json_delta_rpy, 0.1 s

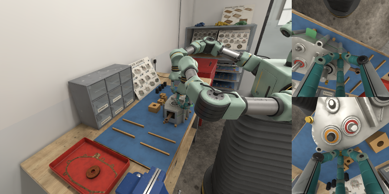R 559 -104 132, -1 0 -100, 99 12 -1, 7, tips 0 -11 146, 11 6 146, -9 6 147. L 482 85 134, 0 0 -100, -67 74 0, 7, tips 0 12 147, 9 -6 147, -10 -6 146. Base. Camera 461 789 567, 30 -83 -47, -95 -31 -6

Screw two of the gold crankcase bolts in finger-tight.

{"right": {"position": {"x": 0.2, "y": 0.5, "z": 0.1}, "rotation": {"roll": 0.0, "pitch": 0.1, "yaw": -12.0}, "grip": 0.00}, "left": {"position": {"x": -0.1, "y": -0.4, "z": -0.1}, "rotation": {"roll": 0.1, "pitch": -0.2, "yaw": -12.6}, "grip": 0.00}}
